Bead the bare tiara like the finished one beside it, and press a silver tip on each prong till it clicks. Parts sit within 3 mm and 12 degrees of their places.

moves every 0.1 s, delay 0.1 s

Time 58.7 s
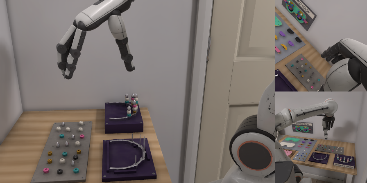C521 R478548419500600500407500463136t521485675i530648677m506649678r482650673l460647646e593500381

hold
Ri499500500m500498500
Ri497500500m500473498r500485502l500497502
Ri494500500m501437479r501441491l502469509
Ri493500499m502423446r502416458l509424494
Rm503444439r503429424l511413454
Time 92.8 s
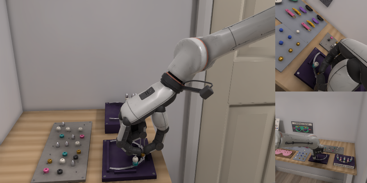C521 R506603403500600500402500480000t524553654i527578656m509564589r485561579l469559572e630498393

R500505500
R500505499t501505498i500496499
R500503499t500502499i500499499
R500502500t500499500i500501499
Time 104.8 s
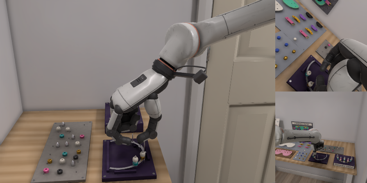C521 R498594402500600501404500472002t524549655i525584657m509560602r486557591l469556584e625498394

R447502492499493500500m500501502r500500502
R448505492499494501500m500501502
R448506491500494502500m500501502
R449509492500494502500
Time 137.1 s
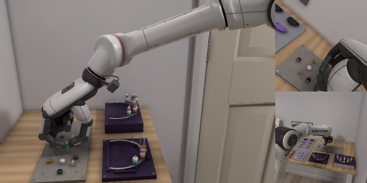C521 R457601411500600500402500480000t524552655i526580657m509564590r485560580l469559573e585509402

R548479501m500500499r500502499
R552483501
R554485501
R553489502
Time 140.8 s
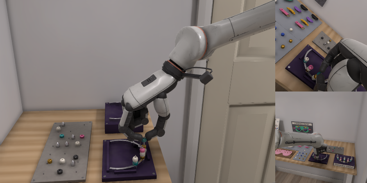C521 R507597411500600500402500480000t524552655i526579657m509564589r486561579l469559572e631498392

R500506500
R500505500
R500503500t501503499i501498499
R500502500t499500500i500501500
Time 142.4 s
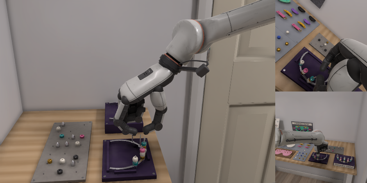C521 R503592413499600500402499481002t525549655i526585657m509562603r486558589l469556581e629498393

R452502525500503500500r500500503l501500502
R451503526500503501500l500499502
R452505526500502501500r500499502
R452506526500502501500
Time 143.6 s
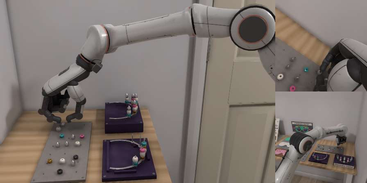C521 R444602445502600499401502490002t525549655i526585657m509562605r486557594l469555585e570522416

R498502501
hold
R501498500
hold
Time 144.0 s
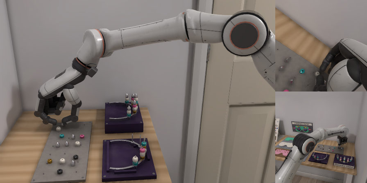C521 R441605447501600500401501490002t525549655i526585657m509562605r486557594l469555585e568524417

R499502498
R496506496
R496508496
R499506498i500499500
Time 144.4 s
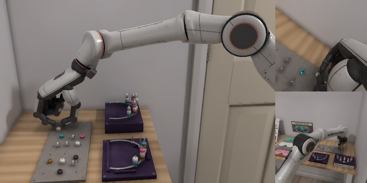C521 R440606446500600500401500490002t525549655i526585657m509562605r486557594l469555585e567525417

R501503500t500505500i500495500
hold
R501500500t500505500i501494500
Rt500499500i501498500
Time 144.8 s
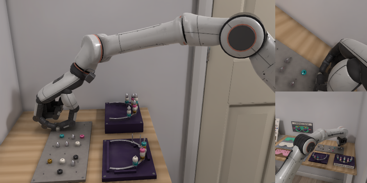C521 R439608446500600500400500490000t525553655i526581657m509562605r486557594l469555585e567525417

Rt500501498i500497498r500500499l501500499
Rt500504497i500496497m500500496r500501496l501501497
Rt501506497i501495497r500500496l501501496
Rm500500495r500500496l501501496
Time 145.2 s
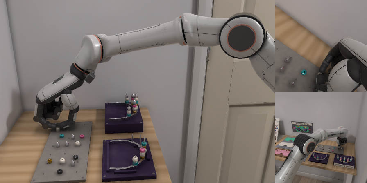C521 R439609446500600500400500490000t524552655i526580657m509562604r486557592l470555584e567525417

Rt501507497m500500495r500500496l501501496
R502498499r500500496
Rm500500496r500501496l500501497
Rm500500496r500501496l500501497
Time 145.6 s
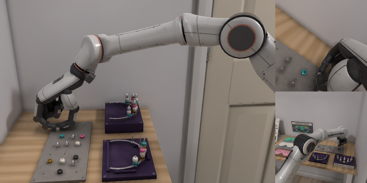C521 R439609446500600500400500490000t524552655i527580657m509562598r486557587l470557579e567525417

hold
Rm500500496r499501496l500501497
R502496500m500500496l500501497
R502490500
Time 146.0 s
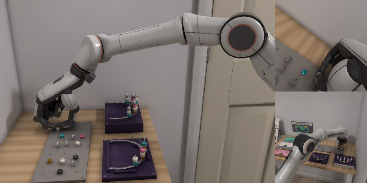C521 R439608446500600500400500490000t524552655i527580657m509562593r486558583l470558575e567525417

R504484500m500502498r500502498l500501498
R512479495
R522476489
R534477482
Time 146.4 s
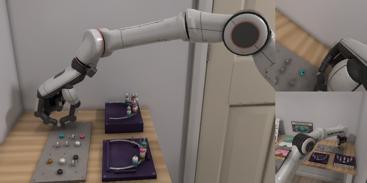C521 R441603445500600500400500490000t524552655i527580657m509564590r486560580l469560572e570522416

R543481479
R547484477
R548486476
R548489477499500499500
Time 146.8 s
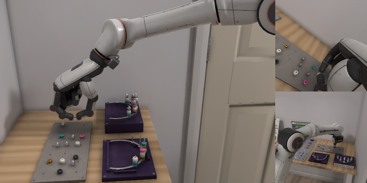C521 R458595437499600500400499490000t524552655i527580657m509564590r486560580l469560572e586509409

R547491477
R548491476
R548492476500500498500
R548494477
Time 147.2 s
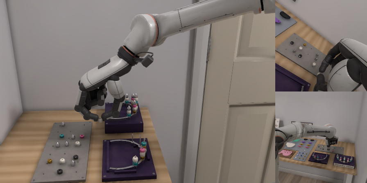C521 R479590426498600500400498491000t524552655i527580657m509564590r486560580l469560572e607500401

R548495477t502507497m500500499r499501499
R545496478
R541499479
R530502485
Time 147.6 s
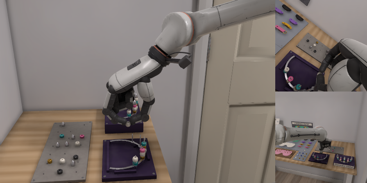C521 R499588416498600500400498491000t525552655i527580657m509564589r485561579l469560572e628498393

R517503492
R507502497
hold
hold
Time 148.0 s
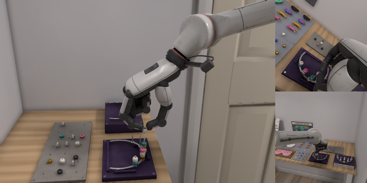C521 R508589412499600500400499491000t525553655i526580657m509564589r485561579l469560572e637498391

R500500500
hold
R500501500
R499501500
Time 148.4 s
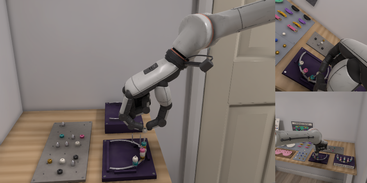C521 R508589412500600500400500491000t525553655i526580657m509564589r485561579l469560572e636498391

hold
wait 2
R500501500
R500502500
R500504500
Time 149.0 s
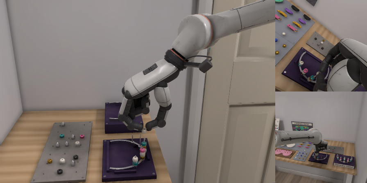C521 R507590412500600500400500491000t525553655i526580657m509564589r485561579l469560572e636498391

R500504500
R500504500
R501504500
R501505500
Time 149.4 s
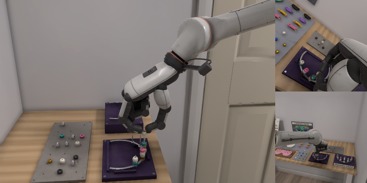C521 R507591412500600500400500491000t525553655i526580657m509564589r485561579l469560572e635498391

R500505500
R500504500
R500504500
R500504501
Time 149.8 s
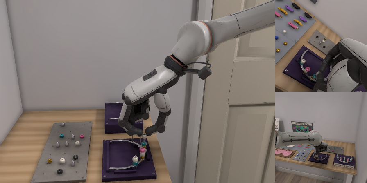C521 R508594412500600500400500491000t525553655i526580657m509564589r485561579l469560572e635498391

R500505501
R500504500
R500504499i500495498
R500503500t500503498i500498499
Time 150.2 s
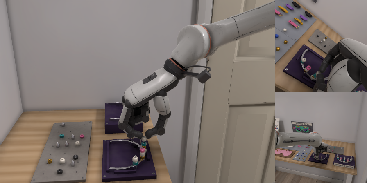C521 R507596412500600500400500491000t525553655i527580657m509564589r485561579l469560572e634498391

R500502500t501500500i501500500
R500501500t500499500i500501500
Rt500498500i500502500
Rt500497500i500503500
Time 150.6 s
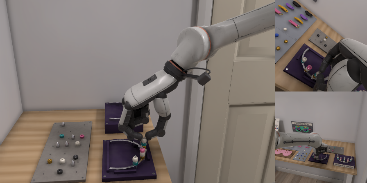C521 R507597412500600500400500491000t526553655i527580657m509564589r485561579l469560572e633498392

Ri500503500m500499504r500499502l500499502
Rt499498500m500499508r501495505l501496504
R501495500i499501500m500499508r500497509l501498506
R500489500i499501500m499500509r500499506l502497505
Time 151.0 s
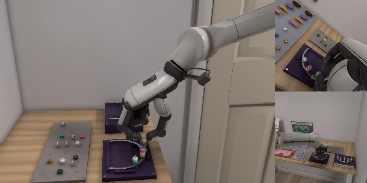C521 R507597412500600500400500491002t525550655i526583657m509563593r486559581l468558574e633498392

R493486499500498501500m499500508r500500504l501499507
R481487497500496500500m500500503r500500503
R468491496500492500500m500500503r500500503l500501504
R456496494500489500500m500500503r500500503l500500502
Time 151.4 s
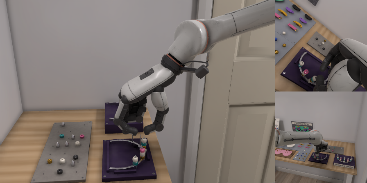C521 R504592411500600500401500488003t524549655i525585657m509562602r486557589l470555582e631498392

R449501493500488500500m500500503r500500503l501500502
R448504493499488500500m500500502r500500503
R449506493499487501500
R449508493499487502500
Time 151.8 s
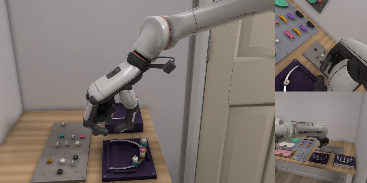C521 R483592409501600500404501471003t524549655i525585657m509562605r486557592l470555584e609499398

R449510493500488502500
R450512494500489502500
R452515494499489502500
R458518494499489502500
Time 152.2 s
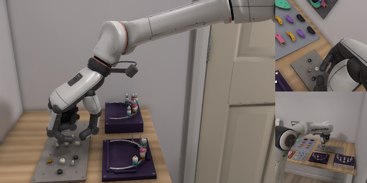C521 R460596406501600501412501453003t524549655i525585657m509562605r486557593l470556585e585509403

R468517496499492502500
R482514498500496502500
R492508499
hold
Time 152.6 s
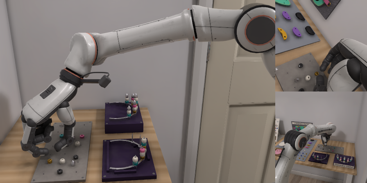C521 R446604404501600500418501442003t524549655i525585657m509562605r486557593l470556585e569520406

R501500500
hold
hold
hold
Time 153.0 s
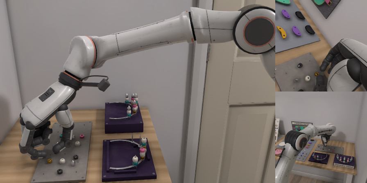C521 R445605404500600500418500442003t524549655i525585657m509562605r486557593l470556585e569520406

hold
R501498501
hold
R501498500
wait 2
R500504496
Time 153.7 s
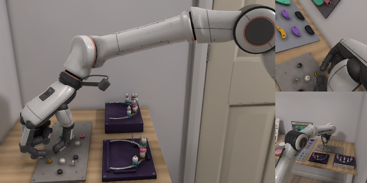C521 R445605404500600500418500442003t524549655i525585657m509562605r486557593l470556585e569520406

R499509493
R500510494
R501505498t500503500i500497500
R501502500t500505500i500495500
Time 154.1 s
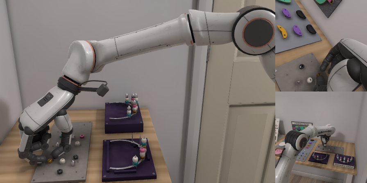C521 R445608402500600500418500442003t524549655i525585657m509562605r486557593l470556585e568521405

Ri501494500
R501500500t500504500i501494500
Rt500503500i501494500
Rt500500499i500498499
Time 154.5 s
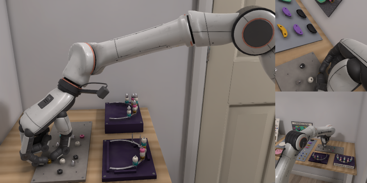C521 R445609402500600500418500442000t524553655i526579657m509562605r486557593l470556585e568521405

Rt500502498i500497497m500500499r500500499l500500499
Rt501505497i501495496m500500495r500500496l500500496
Rt501506497l501500496
R501498500t501504498i501496498m500500495r500500496l501501496
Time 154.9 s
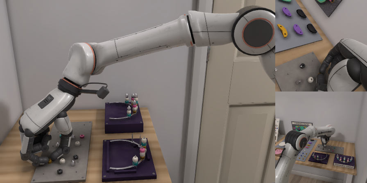C521 R445609402500600500418500442000t524553655i526579657m509562603r486557592l470556583e568521405

R501492500t500503499i500498499m500500496r500500496l501501496
R502486501m500500496r500501496
R510481503m500500496r500501497l500501497
R520479506r499502498
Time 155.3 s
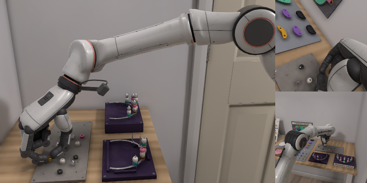C521 R445606402499600500418500442000t524553655i526579657m509562597r486557586l470557578e569520405

R533480509
R543482512t500503498
R547485513500499499500
R549487514i501497498m500500499r500501499l500500499
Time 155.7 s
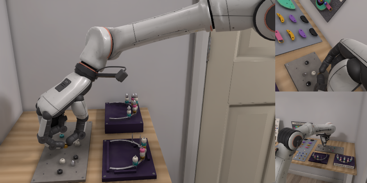C521 R458598406499600500418499443000t524553655i526579657m509562595r486559585l470557577e581511405

R549490514t501504498i501496498m500501498r500501498l500501498
R551491514i501495497m500501497r500501497l500501497
R550493514t501505498m500501497r500501497
R550494514t501506497i501494497m500501497r500501497l500501498
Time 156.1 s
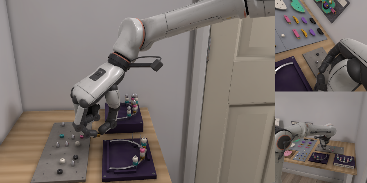C521 R479593412498600500418498442000t525553655i526579657m509563593r486560583l469558575e599503403

R547496513r500501498
R542499512m500500498
R531502509l501500499
R518504505
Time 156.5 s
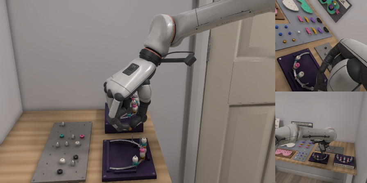C521 R499592418498600500418498442000t525553655i526579657m509564590r486561580l469559573e615499399

R508503502
Rt501505498i501495498r499501499
Rt500503498i500497498m500500501r499501500
Rt500502499m500500503r500500502l501499502
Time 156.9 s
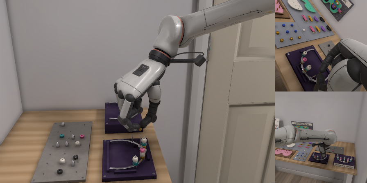C521 R504593419499600500419499442000t525553655i526579657m509564589r486561580l469559572e617498398

Rm500499504r500499503l501499503
Rm500499504r500499503l501499503
Ri500498499r500499502l501499502
R500500500
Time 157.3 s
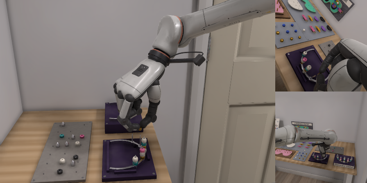C521 R504593419500600500419500442000t524553655i526579657m509563593r486560583l469558575e617498398

hold
hold
hold
R501501499
R502502497
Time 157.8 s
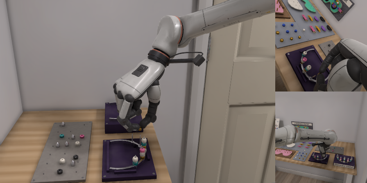C521 R504593419500600500419500442000t524553655i526579657m509562594r486559584l470557576e617498399

R502503496
R502504497
R501505499
R500505500
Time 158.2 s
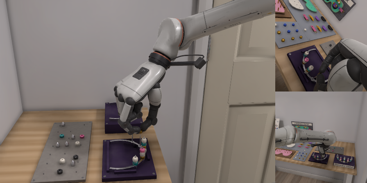C521 R505595418500600500419500442000t524553655i526579657m509562594r486559584l470557576e617498398

R500505500
R501505500
R501505500
R501505500
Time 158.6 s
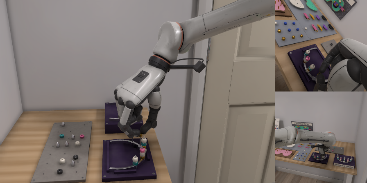C521 R505597418500600500419500442000t524553654i526579657m509562594r486559584l470557576e617498399

R500505500t500503499m500500501r500500501l500500501
R500506499
R500505499
R501505500
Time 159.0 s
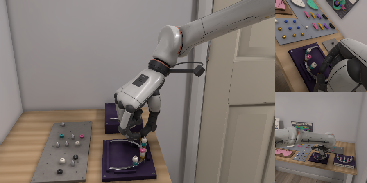C521 R505600418500600500419500442000t524553655i526579657m509562594r486559585l469557576e616498399

R501505500i501497499l501500500
R500505500
R500505500
R500505500
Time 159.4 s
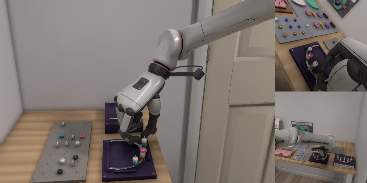C521 R505602418500600500419500442000t524553655i526579657m509562594r486559585l470557577e615499399

R500505499
R501505499
R501505499t501502499i500499499
R501504500t500501500i500499500
